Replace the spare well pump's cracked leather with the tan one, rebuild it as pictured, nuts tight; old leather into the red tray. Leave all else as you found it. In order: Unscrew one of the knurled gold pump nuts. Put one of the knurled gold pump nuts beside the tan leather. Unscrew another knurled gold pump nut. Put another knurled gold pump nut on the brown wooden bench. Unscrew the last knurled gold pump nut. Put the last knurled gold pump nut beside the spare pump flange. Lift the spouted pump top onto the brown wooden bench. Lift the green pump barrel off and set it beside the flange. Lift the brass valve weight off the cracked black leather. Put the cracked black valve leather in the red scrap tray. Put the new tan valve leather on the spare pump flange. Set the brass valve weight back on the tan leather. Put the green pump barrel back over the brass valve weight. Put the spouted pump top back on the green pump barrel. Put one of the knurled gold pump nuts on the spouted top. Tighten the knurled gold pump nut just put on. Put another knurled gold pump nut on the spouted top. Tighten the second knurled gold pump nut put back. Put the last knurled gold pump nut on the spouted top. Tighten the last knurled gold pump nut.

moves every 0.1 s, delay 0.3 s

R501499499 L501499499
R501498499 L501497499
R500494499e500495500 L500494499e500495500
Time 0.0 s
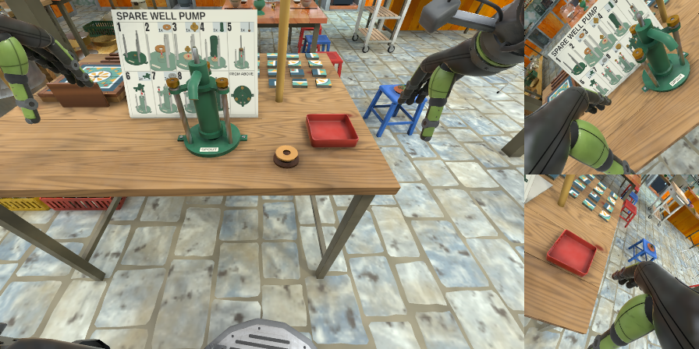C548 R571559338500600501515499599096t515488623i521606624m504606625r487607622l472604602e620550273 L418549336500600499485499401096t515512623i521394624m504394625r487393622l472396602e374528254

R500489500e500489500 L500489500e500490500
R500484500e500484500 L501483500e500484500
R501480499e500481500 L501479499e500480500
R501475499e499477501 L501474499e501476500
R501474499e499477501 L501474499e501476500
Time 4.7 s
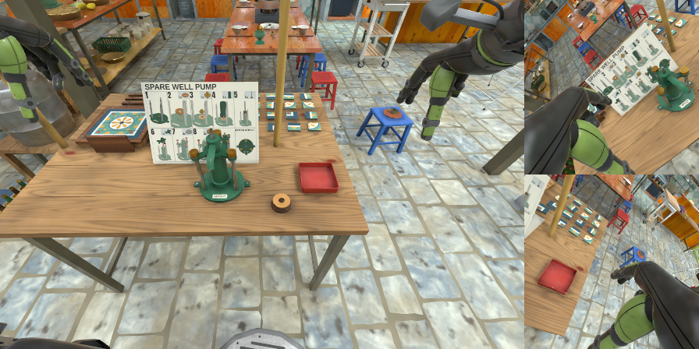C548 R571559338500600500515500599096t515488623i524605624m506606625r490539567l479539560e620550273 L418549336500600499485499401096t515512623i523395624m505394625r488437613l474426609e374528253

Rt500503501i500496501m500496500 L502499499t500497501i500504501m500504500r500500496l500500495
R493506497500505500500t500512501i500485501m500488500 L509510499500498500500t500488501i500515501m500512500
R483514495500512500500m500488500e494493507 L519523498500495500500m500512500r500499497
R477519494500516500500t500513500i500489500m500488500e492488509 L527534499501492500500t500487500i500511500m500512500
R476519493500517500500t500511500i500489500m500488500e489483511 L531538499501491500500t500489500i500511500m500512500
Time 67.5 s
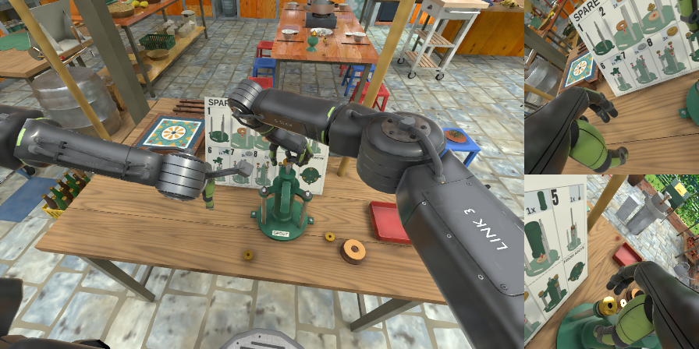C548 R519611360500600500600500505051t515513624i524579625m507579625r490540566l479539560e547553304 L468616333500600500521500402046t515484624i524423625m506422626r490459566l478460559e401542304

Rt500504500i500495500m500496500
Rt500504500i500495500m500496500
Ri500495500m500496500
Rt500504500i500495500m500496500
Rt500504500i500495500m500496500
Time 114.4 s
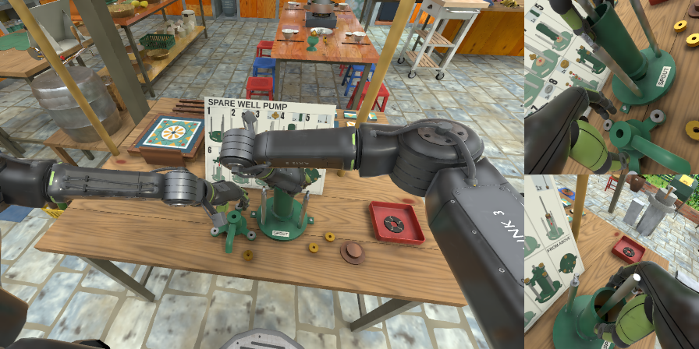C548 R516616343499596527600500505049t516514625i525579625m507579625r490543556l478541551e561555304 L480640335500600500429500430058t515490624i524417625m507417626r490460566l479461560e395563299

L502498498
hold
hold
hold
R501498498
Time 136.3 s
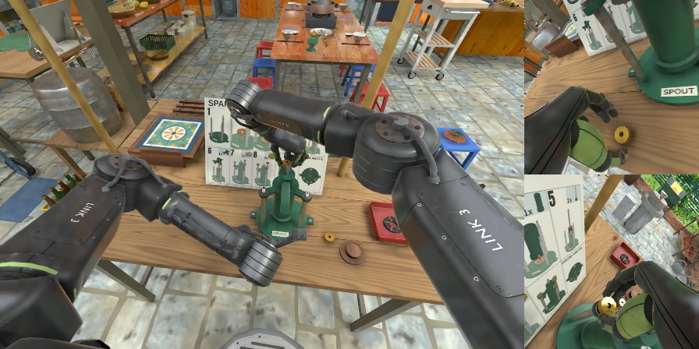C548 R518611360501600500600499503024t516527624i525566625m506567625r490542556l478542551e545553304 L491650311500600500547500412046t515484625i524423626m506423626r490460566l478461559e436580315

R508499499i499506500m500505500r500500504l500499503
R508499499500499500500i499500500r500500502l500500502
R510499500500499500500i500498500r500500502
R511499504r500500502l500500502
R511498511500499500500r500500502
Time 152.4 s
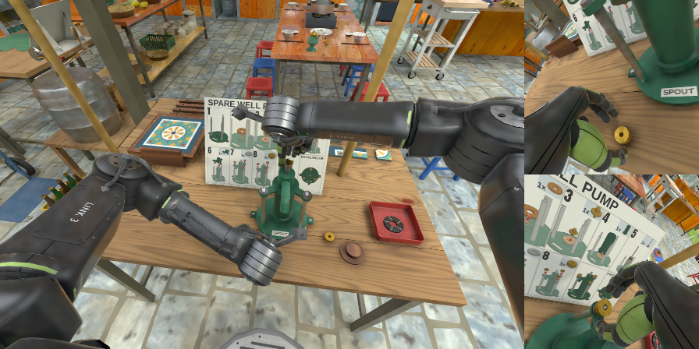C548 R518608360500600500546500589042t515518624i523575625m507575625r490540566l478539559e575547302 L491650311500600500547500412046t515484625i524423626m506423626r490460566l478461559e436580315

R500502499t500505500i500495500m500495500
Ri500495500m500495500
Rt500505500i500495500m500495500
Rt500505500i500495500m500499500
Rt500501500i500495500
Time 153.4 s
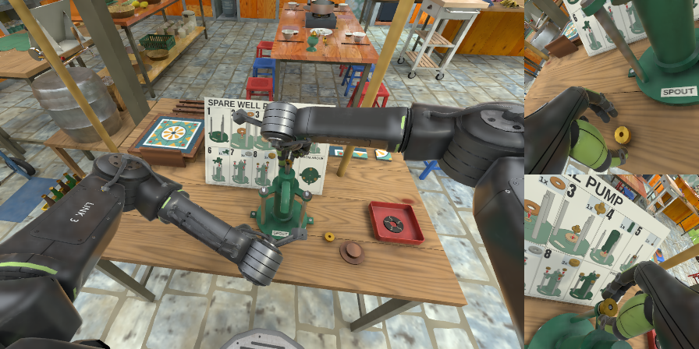C548 R517612360500600500546500589021t515527625i524561626m506566626r490540565l478539559e574548302 L491650311500600500547500412046t515484625i524423626m506423626r490460566l478461559e436580315

Rt501526491i498488496m500486494r500500497l501501498
Rl500501498
R501498498500502499500t501530488i497486495m499483493r500500497l500500498
R501499498500513499500t501526491i498488496m499486494r500500497l500500498
R501499499500527500500t501529489i498486495m499484493l500501498
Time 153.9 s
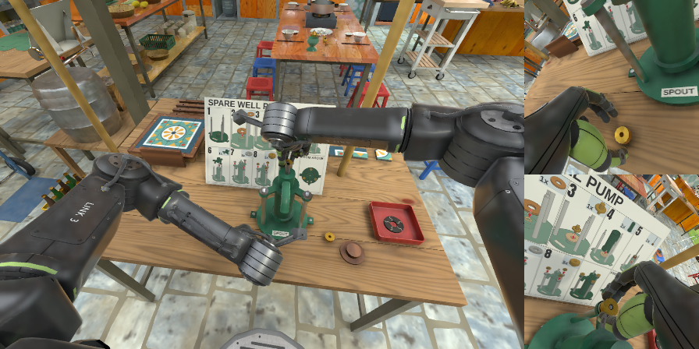C548 R517612360500600500546500589018t516529624i524561625m507565625r491540561l479540555e574548302 L491650311500600500547500412046t515484625i524423626m506423626r490460566l478461559e436580315

R501498499500538500500t502532487i497485494m499482492r499501498l500501498
R500498498500544500500t503535484i497484493m499481491l500501498e458514505
R500498498500546500500
R500498497500545500500m500480491r500501499l500501499
R499497497500540500500
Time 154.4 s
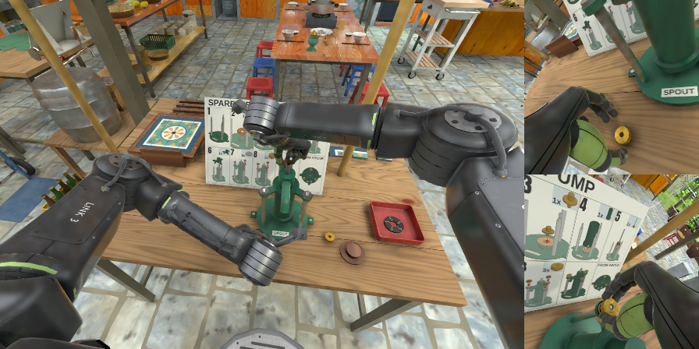C548 R518612361500600500584500555017t515530624i524560625m505565626r490541557l478541552e561551304 L491650311500600500547500412046t515484625i524423626m506423626r490460566l478461559e436580315

R499497497500534500500
R498497497500529500500t505533485r500502499
R498497496501518500500
Rt507533485i496485494m498477489
R498497496500501501500
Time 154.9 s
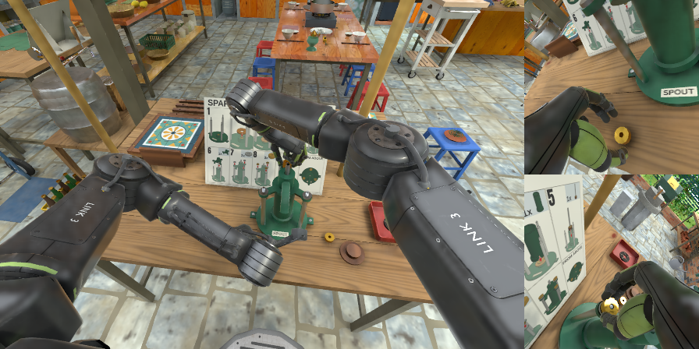C548 R518612360500600500600500493017t513531624i525560625m508566626r490541557l478542551e543556303 L491650311500600500547500412046t515484625i524423626m506423626r490460566l478461559e436580315

hold
hold
Rt505526490i497488495m496483492
Rt502509498i499496499m498494498
R497496497t500499500i500501500m500501500
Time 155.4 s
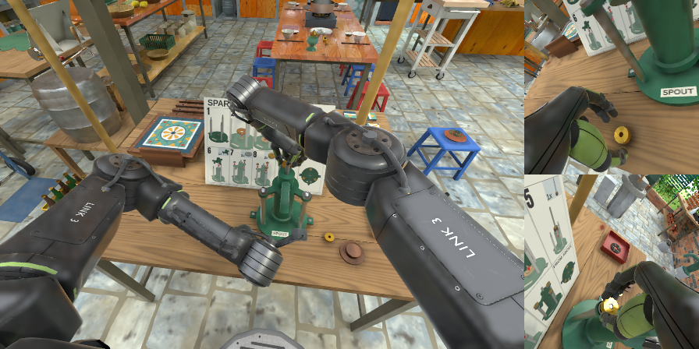C548 R518612360501600500598499482017t514531624i525560625m510567626r490543556l478542551e535557302 L491650311500600500547500412046t515484625i524423626m506423626r490460566l478461559e436580315

R498495496t500497500i500503500m502503500
R499491496t500495500i500504500m501504500
R500489497500497500500t500486500i500512499m499509498r500498504l501498502
R500491498500486500500t501489500i499512499m498509498r500499504l500499503
R502497499500474500500i498509499m497503499r500498507l501498505
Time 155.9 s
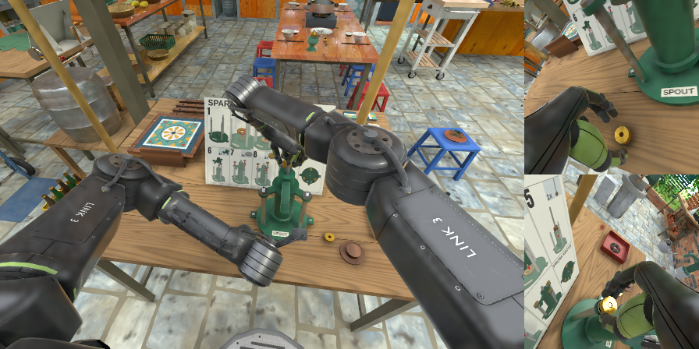C548 R518611360500600500598500482025t514529624i526566626m510571626r490543556l478542551e536556302 L491650311500600500547500412046t515484625i524423626m506423626r490460566l478461559e436580315

R503500499500466500500t501498500i498502500l500499503e541496506
R503499499500462501500r500500504l501498503
R502499498500459501500r500500502l500499503
R501499498500457500500m499499500r500500502
R500499498500457500500
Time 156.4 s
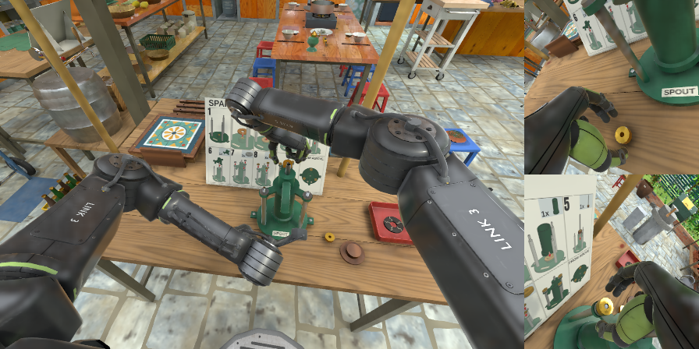C548 R518609360500600500596500529043t515518624i524576625m507576625r490541563l479539556e553553305 L491650311500600500547500412046t515484625i524423626m506423626r490460566l478461559e436580315

R500499499500458501500r500500502l500500501
R501500498500466501500
R501499498500482500500
hold
hold
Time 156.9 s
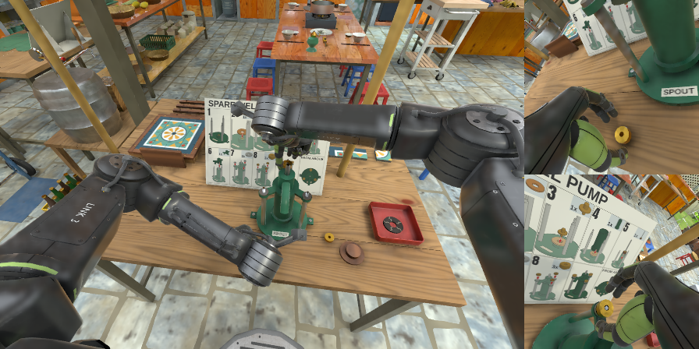C548 R518610360500600500550500587043t515518624i524576625m506576625r490541566l478539559e573549303 L491650311500600500547500412046t515484625i524423626m506423626r490460566l478461559e436581315

hold
hold
R501503499t500504500i500496500m500496500
R501506500500500501500
R501506500t500504500i500496500m500495500
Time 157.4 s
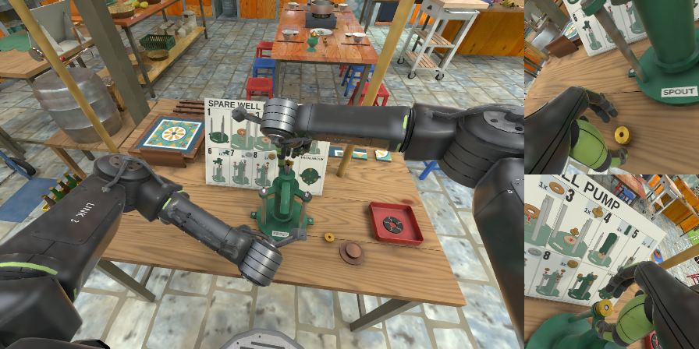C548 R518609360500600500546500589043t515518624i524576625m506576625r490541566l478539559e575549302 L491650311500600500547500412046t515484625i524423626m506423626r490460566l478461559e436580315

R501504499t500504500i500496500m500496500
Ri500496500m500496500
Rt500503500i500496500m500496500
Rt500503500i500496500m500496500
R500499499t500503500i500496500m500496500
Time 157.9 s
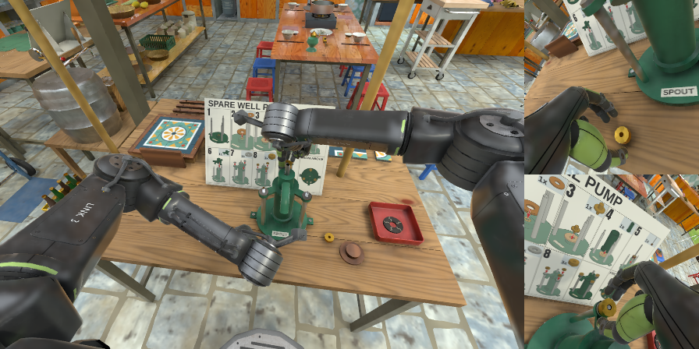C548 R518612360500600500546500589031t515523624i524569625m506569625r490541566l478539559e575550302 L491650311500600500547500412046t515484625i524423626m506423626r490460566l478461559e436580315

Rt500504500i500496500m500496500
Ri500496500m500495500
Rt500499500i500496500m500501500
Ri500498500
Rt501514497i499495499m500493497r500500498
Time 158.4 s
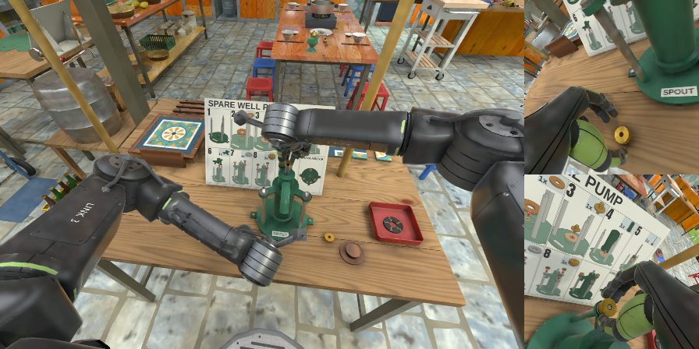C548 R518612360500600500546500589023t515526624i524563625m506565626r490541566l478539559e575550303 L491650311500600500547500412046t515484625i524423626m506423626r490460566l478461559e436580315

Rt502527492i498489496m500486495r500500497l501501498
hold
Rt502525491i498488495m499486494r500500497l501501497
R500499499500502500500t503525491i498488496r500500497
R500499499500514500500l500500498
R500499499500527500500r500500497l500500498
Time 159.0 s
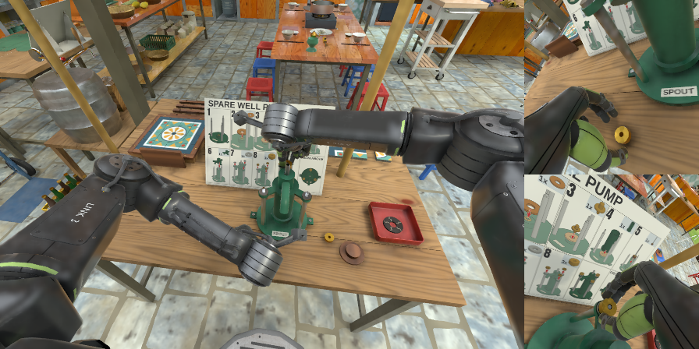C548 R518612360500600500546500589019t515529624i524562625m507564625r490541563l479540557e575550303 L491650311500600500547500412046t515484625i524423626m506423626r490460566l478461559e436580315

R500499499500537500500t504528489i497487495m500484493l500500498
R500498499500544500500t504531487i497486494m499482492r500500497l500501498
R500498498500546499500t505534485i497485494m499480491r500501497l500501498
R500498497500545499500l500501498
R500497497500541500500l500501498
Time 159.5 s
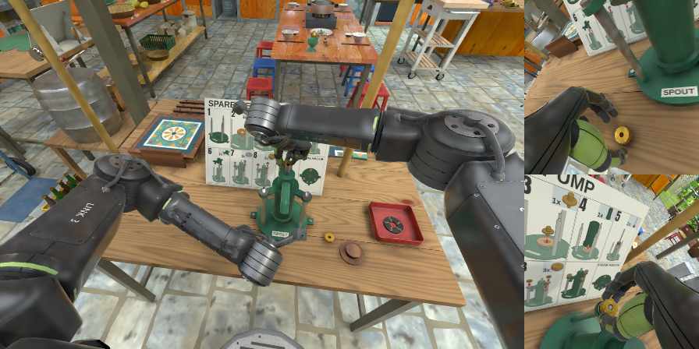C548 R518612361499600500584501555018t514530624i524560624m507565625r490541559l479540554e561552304 L491650311500600500547500412046t515484625i524423626m506423626r490460566l478461559e436580315

R499497497500536501500t508533486m499478490r499501499
R501498497500492500500
Rt512533486i497488495m497476489r499501499
hold
hold
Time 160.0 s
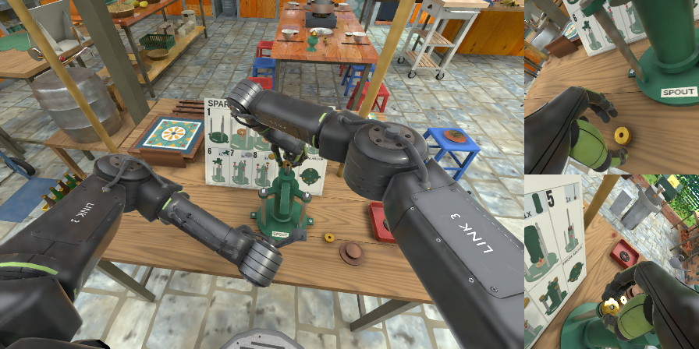C548 R518613361500600500600500506017t511531623i525559624m509567626r490542557l478542551e546555304 L491650311500600500547500412046t515484625i524423626m506423626r490460566l478461559e437580314

Ri496486494m502480490
L500500499t500495500i500505500m500506500
L500506500
L500512500t500495500i500505500m500506500
Rt505533485i497484493 L499512499t500496500i500505500m500506500
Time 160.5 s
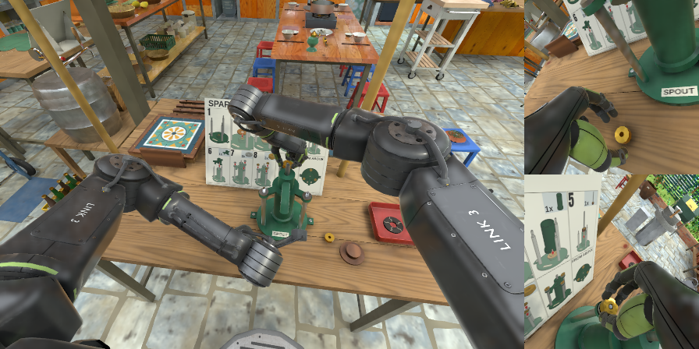C548 R518612361500600500598500517016t515531624i524561625m502563625r490542556l478542551e550555304 L491651311500600500547500412045t515483625i524423626m506424626r490460566l478461559e436581315

L500510498t500496500i500505500m500506500
L500507499t500496500i500506500m500506500
L501504499t500495500i500506500m500506500
Lt499495500i500506500m500506500
L501500499t499495500i500506500m500506500
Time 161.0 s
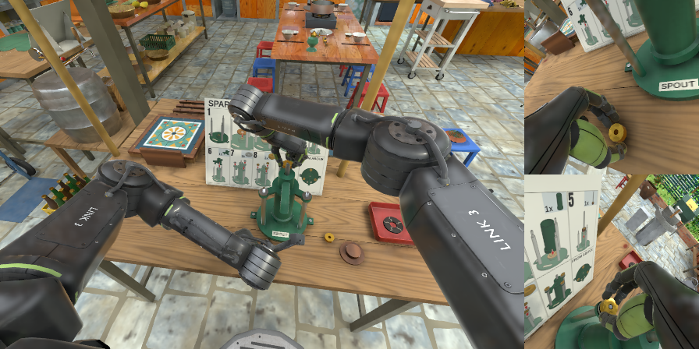C548 R518612361500600500598500517016t515531624i524561624m503564625r490542556l478542551e549555305 L491656311500600500547500412028t516476625i524432626m506434626r490460566l478461559e436584314

Lt499500500i500506500m500501499
Lt501492498i499503499m500504498
Lt502480494i498507497m500509495r500500497l501500498
Lt503472491i498510496m500512495
Rt504532485i496484494m503480489 Lt502478494i499509497m500510496r500500497l501499497
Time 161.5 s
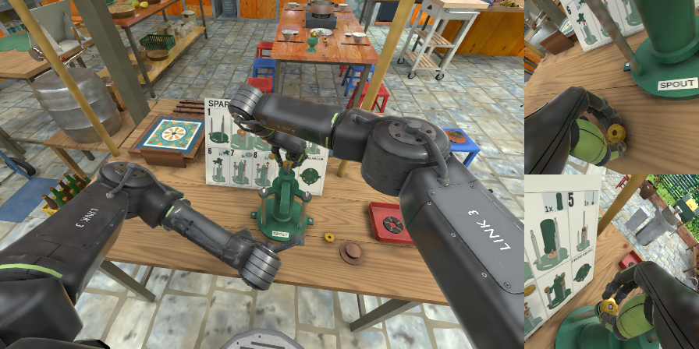C548 R518612361500600500598500517016t515531624i524561624m503564625r490542556l478542551e549555305 L491657311500600500547500412022t515475625i524438626m506438626r490460566l478461559e436584314

L500499499t502480494r500500497
Rt503524491i497489496m501484493 Lr500500497l500500498
R500498498t501508498i500497499m496493498 Lr500500497l500500498
Rt501500500i501502500m496500500
R500497497t502498500i501504500m497502500 Li498509497r500500497l500499498
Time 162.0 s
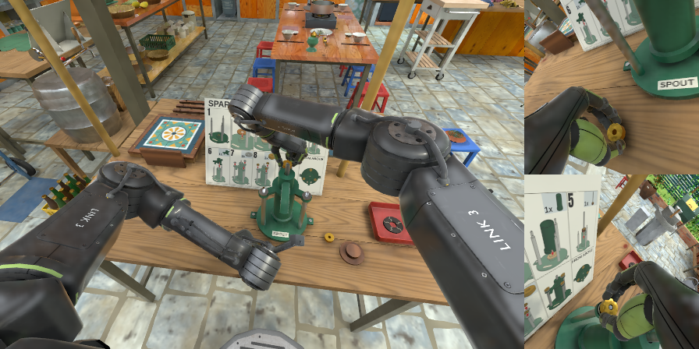C548 R518612361500600500598500517018t514529624i523560624m508565625r490542556l478542551e549555304 L491657311500600500547500412019t515472625i524438625m506438626r490460561l479460556e436584314

R501495497t502495500i501506500m499504500r500500501
R503488497500499500500t501486500i501516500m499513499r500499504l500500503
R508483497500497500500t500488500i499517500m502512499l500499503 Lr500499498l500499498
R522482495500492500500t500492500i499510500m502507499r500499507l501498506
R535485493500486500500t500498500i499502500m502501500r500499505e548480498
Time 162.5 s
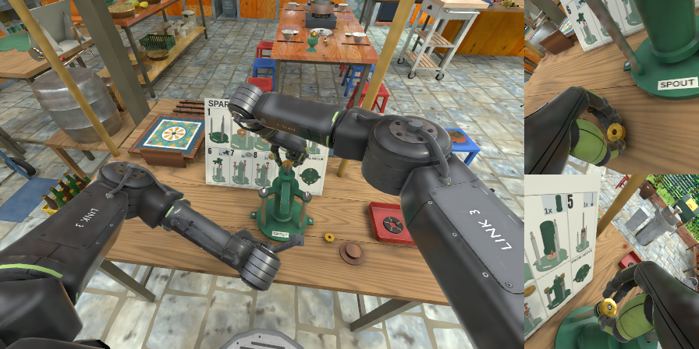C548 R518610361500600500598500518031t515524624i525568625m503571626r490542557l478542552e550553305 L491657311500600500547500412019t515472625i524438625m506438626r490460558l479459553e436584314

R542489491500483500500r500499505l500500503e556479493 Lr499498499l500500499
R542492489500482500500m501499500r500500502l500500502
R541494489499482500500r500500502
R537497489499482500500 Lt502478493i498510496m499511495
R526508485500483500500 Lt502480494i498510497m499510496r500499500
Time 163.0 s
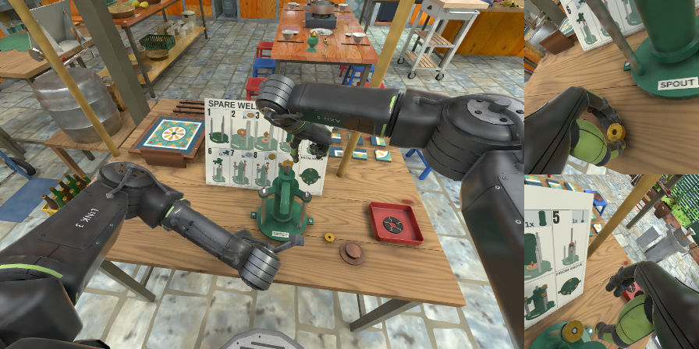C548 R535603357500600501591499542047t515516624i524578625m506578625r490540565l478540558e574544302 L491657311500600500547500412019t516472624i524438625m506438626r490458556l478458551e436584314

R516520482500483500500l501499501 L500497499
R508529480500482500500 L500488501500499500500
R504534478500482500500 L501476504500497500500e501487505
R502536477500482500500 L504463508500495500500e503481507
R502536477500482500500 L506453511500493500500e506470510
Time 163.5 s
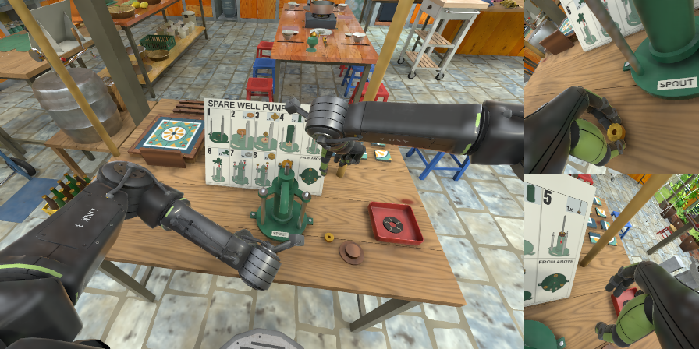C548 R547610350500600501572500569047t515516624i524578625m506578625r490540566l479539559e595545294 L491655311500600500547500412019t516472625i524438626m505438625r490457556l478458551e436583314

R503535478500483500500 L506448514500491500500t502478493i498511496m500511496e510453513
R503536478500483500500 L506447515500491500500t502476492i498512496m500512495e513440512
R502536478500482500500 L507447514500491501500t502473490i497513495m500513494e515438508
R502535478500482500500e516522486 L507447516500490501500t503472489i497514495m500514494e513437502
R502533478500483500500e515523485 L509450520500490500500e513438496
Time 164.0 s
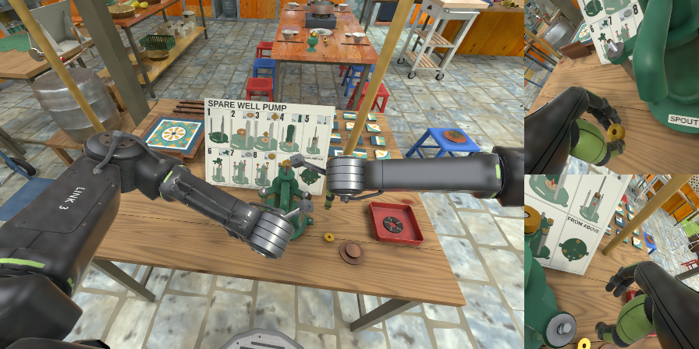C548 R549630338500600501546499589047t515516624i524578625m506578625r490540566l479539560e604554288 L494632318500600500558500419019t516472625i524438625m506438626r490457556l478458551e439563320

R502531480500485500500 L511455526500490500500t502475491i498513495m500512494e511451494
R501525484500487500500 L512467529500492500500t501481494i499510497m500510496e511473495
R501518488500491500500 L511481529500493500500e510490498
R500509493500495500500 L508494522500495500500t501479493i498511496
L504502513t501480494i498510497
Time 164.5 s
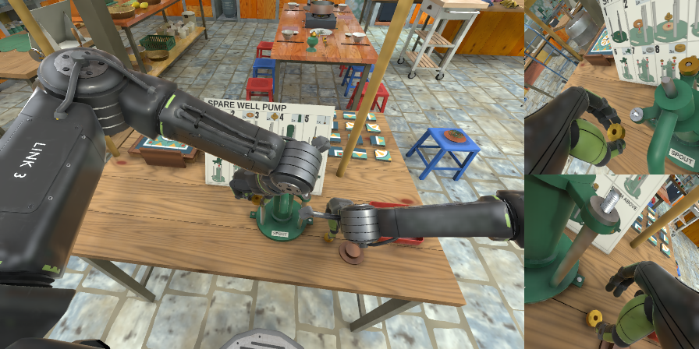C548 R549646328500600500519500598047t515516624i524578625m506577625r490540566l479539560e610563283 L498609330500600500571501430019t516472624i524438625m506438626r490457556l478458551e445539319

R499499499 Lt501479493i498511496m499511495
L499501500t501480494i498510497
Lm499510496
hold
hold
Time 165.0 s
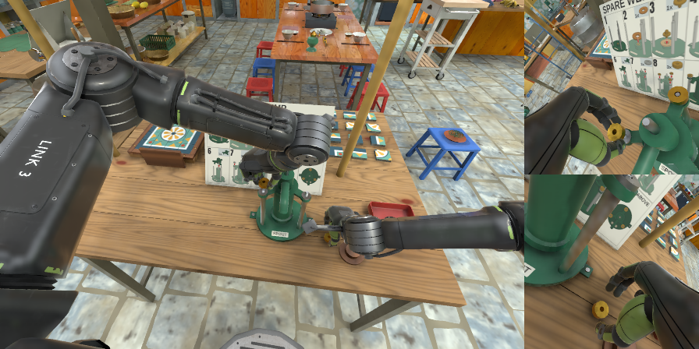C548 R550650326500600500513500599047t515516624i524578625m506577625r490540566l479539560e612565281 L502607338499600500575500434019t516472624i524438625m506438626r490457556l478458551e449537318

hold
R499499500 L498498499500499500500
R498499500
hold
hold
hold
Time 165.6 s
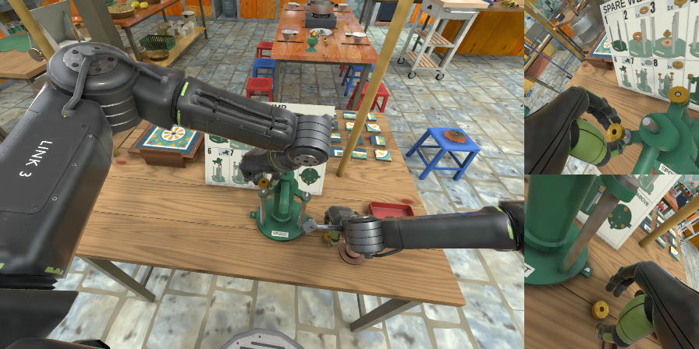C548 R549650326500600500513500599047t515516624i524578625m506577625r490540566l479539560e611565281 L502607338499600500575501434019t516472624i524437626m505438626r490457556l478458551e449537318

hold
L499500500499500499500
L499501500
L499503499499500500500
L499505499
L499505499t500481494
L499505499
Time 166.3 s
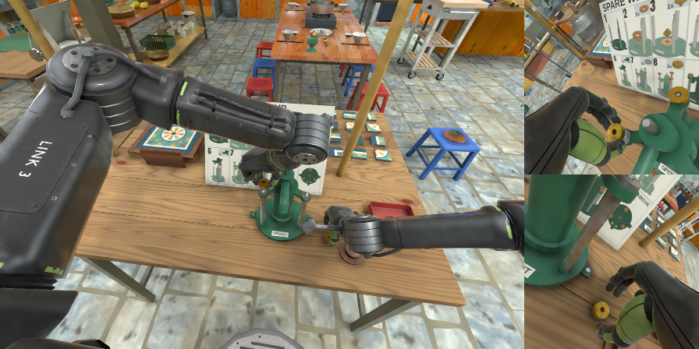C548 R549650326500600500513500599047t515516624i524578625m506577625r490540566l479539560e611565281 L502608338500600499575499434019t516472624i524437626m505438626r490457556l478458551e448538319

L499505499
L499505499t501479493i498511496m500511495
L499504499
hold
Lt501480494
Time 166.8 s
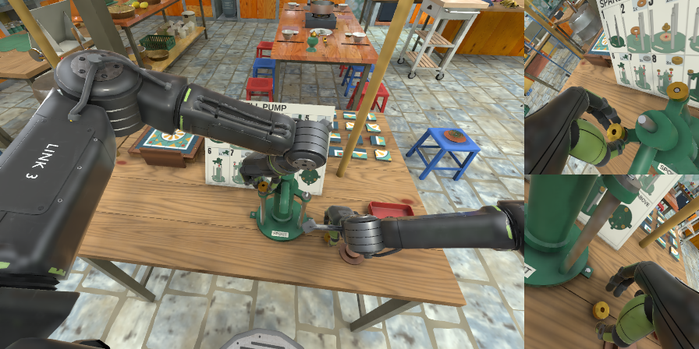C548 R549650326500600500513500599047t515516624i524578625m506577625r490540566l479539560e611565281 L502611338500600499575499434019t515472624i524437625m505438626r490457556l478458551e449540319

Li499510497m501510496
hold
L500499499500504499500t501480494
L500499499500516499500t501479493m499511495
L500499499500531500500t502477492i498511496m499512495e480491498
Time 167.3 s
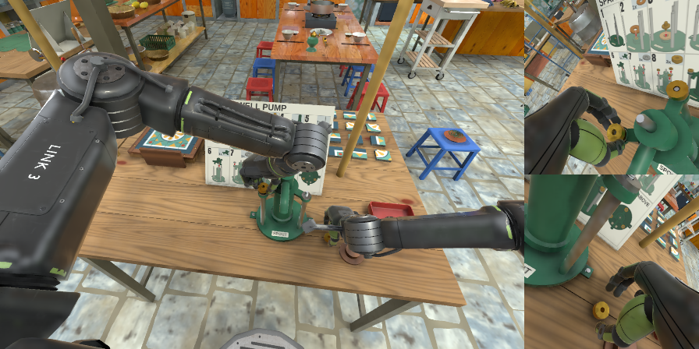C548 R549650326500600500513500599047t515516624i524578625m506577625r490540566l479539560e611565281 L502612338500600499575500434019t515472624i524438625m506438626r490457556l478458551e449540319

L500499499500544500500t502475491i497512495m499513494
L499499499500552499500e458491493
L499499499500555499500t503474491i498513496
L499499499500548500500t503472490i498514496m500514494
L499499499500528500500
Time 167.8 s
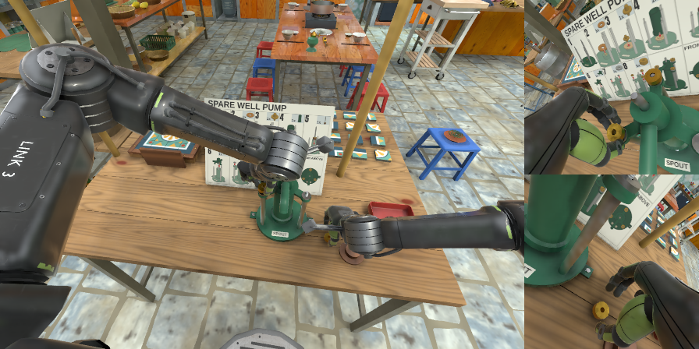C548 R549650326500600500513500599047t515516624i524578625m506577625r490540566l479539560e611565281 L502612338500600498534499406019t515472624i524438625m506438626r490457556l478458551e441537318

Li497514495
L500499499500501499500t502473490m499513494
Lt501481494i498510496m499510496
hold
Lt500487497i499506498m500506498
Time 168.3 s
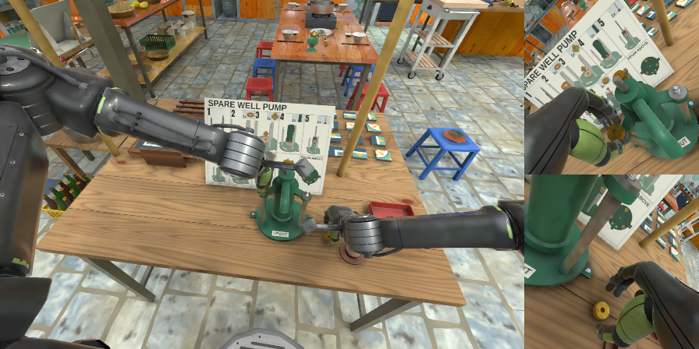C548 R549650326500600500513500599047t515516624i524578625m506577625r490540566l479539560e612565281 L502612338500600499479499402019t516472624i524438625m506438625r490457556l478458551e424536315

Lt500497500i500502500m500502500
Lt500501500i500499500m500499500
Lt500503500i500497500m500497500
L500500500500498500500t500506499i500493500m500492499r500501501l500500501
L500500500501490500500t500518499i500480500m501479499r500502503l500502504e511497503
L500499501501484500500t500513500i500484500m501482500r500503505l500501503
L500499503501485500500t500508500m501490500r500502506l501502505
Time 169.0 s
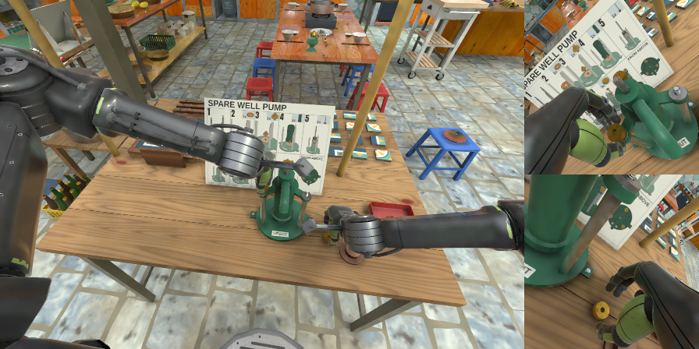C548 R549650326500600500513500599047t515516624i524578625m506577625r490540566l479539560e612565281 L502612338500600499479499402024t515475625i524435625m506436626r490457556l478458551e424536315

L500500505500489500500l501500503
L499499507500493500500m500501500l500500503
L496498508500496500500r500500502l500500502
L490499509500497500500r500500502
L486499511501497500500r500500502l501500501
